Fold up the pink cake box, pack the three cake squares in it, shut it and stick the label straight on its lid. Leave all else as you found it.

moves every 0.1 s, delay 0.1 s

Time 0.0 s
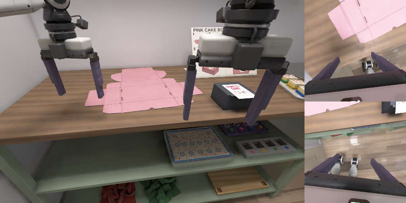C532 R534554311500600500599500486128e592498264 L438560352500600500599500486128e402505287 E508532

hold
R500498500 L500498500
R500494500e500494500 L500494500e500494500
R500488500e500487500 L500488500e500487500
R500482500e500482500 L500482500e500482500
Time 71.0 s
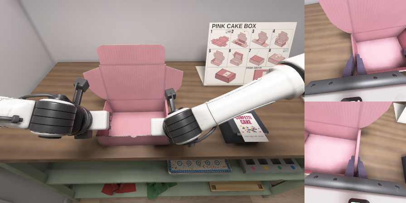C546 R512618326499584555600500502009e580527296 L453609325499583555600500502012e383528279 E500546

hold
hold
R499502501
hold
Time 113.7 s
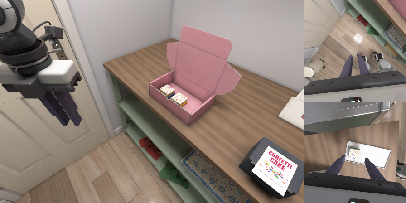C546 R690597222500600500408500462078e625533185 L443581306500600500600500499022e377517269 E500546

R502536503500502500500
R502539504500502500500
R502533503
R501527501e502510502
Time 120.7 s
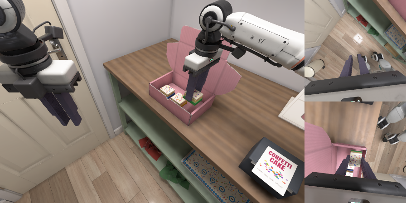C546 R537595345500600500424500435043e589540293 L443581306500600500600500499022e377517269 E500546

R506543510
R502544504501500500500
R500534500
R500521500500500500529
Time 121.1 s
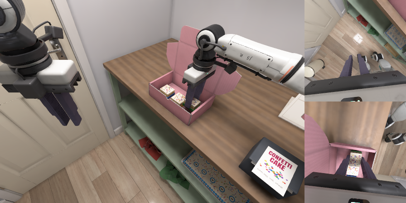C546 R539612349500600500424500435043e588547293 L443581305500600500600500499022e377517269 E500546

R500510500500500500500
hold
hold
hold
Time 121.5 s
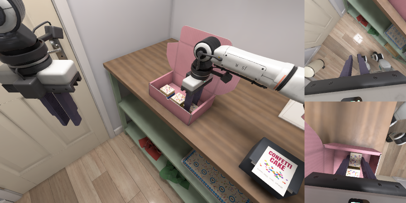C546 R539618349500600500424500435043e588550292 L443581305500600500600500499022e377517269 E500546

hold
R500497500
R500483500
R499467499
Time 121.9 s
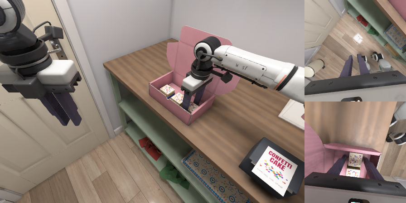C546 R540617349500600500424500435072e588550292 L443581306500600500600500499022e377517269 E500546

R495452494500499500500
R493447488500496500500
R498457480500485500500
R506472473499474500500
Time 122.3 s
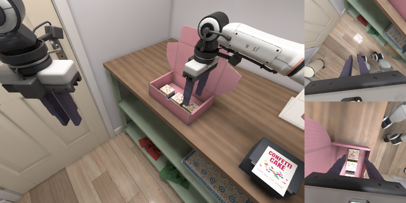C546 R538598347500600501426500433072e589542293 L443581306500600500600500499022e377517269 E500546

R512482471499469500500
R514485472499469500500
R513486473499469500500e523486485
R513487472499468500500e520484486
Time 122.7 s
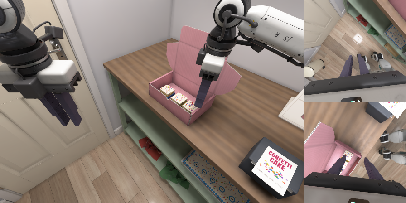C546 R542588335500600501460501408072e598538288 L443581306500600500600500499022e377517269 E500546

R514487472499468499500
R514486472499468500500e519490484
R513485473499469500500e520486482
R513486473499469500500
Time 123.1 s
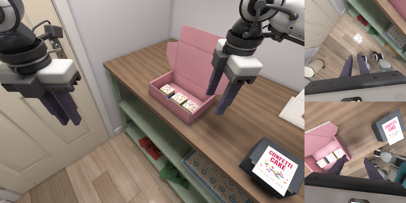C546 R547582323500600501508501400072e608532281 L443580305500600500600500499022e377517269 E500546

R513487472499469500500
R513486472499469500500e515491482
R514486473499469499500e515489481
R513486473499469499500e514493482
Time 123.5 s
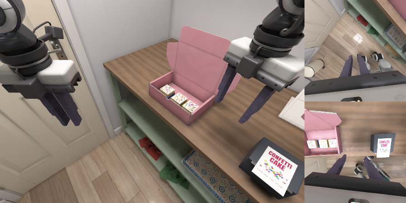C546 R553576310500600501553501415072e615528273 L443581305500600500600500499022e377517269 E500546

R513486472499468500500
R513485473499468500500
R514486473499469500500
R513486473499469500500
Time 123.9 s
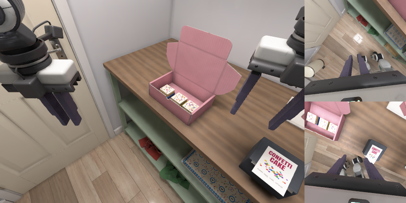C546 R559569298500600501586501450072e621527264 L443580306500600500600500499022e377517269 E500546

R513486473500469500500
R512487474500471499500
R508492484499482499500
hold
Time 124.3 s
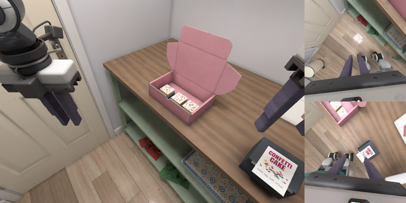C546 R564563286500600501600500494072e626527256 L443581306500600500600500499022e377517269 E500546

hold
hold
hold
hold
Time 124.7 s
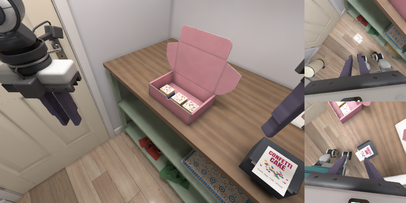C546 R565563285500600500600500499072e626527256 L443581305500600500600500499022e377517269 E500546

R500500499
R499500499
hold
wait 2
B500500503
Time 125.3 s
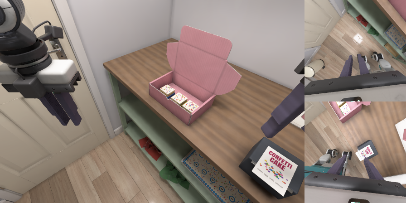C546 R565563285500600500600500499072e626527256 L443581306500600500600500499022e377517269 E500546

B500500511
B500500524
L499500500 B500500536
B500500547
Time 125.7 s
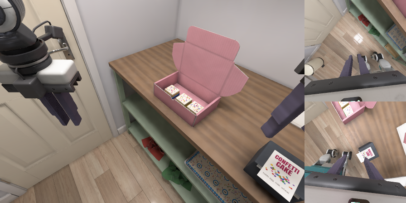C546 R565563285500600500600500499072e627527254 L443580305500600500600500499022e378517271 E500546

R499500501 B500500556
L499500499 B500500564
R499500500500499500500 B500500570
B500500574
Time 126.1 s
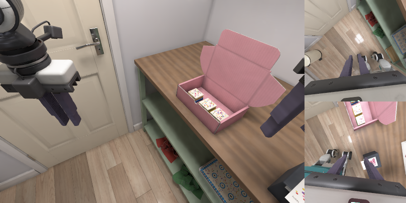C546 R564563285500600500600500499072e626527256 L443580305500600500600500499022e377517269 E500546

B500500576
B500500575
B500500572
B500500568
